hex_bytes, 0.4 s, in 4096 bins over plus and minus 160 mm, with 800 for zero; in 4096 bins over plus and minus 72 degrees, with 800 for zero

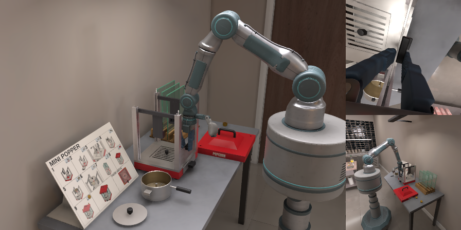R 77 825 1543, 0 100 0, 91 0 -42, 19. Base. Camera 959, 0 39 92, 100 0 0

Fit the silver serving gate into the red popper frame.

800800800800800800A74800800800
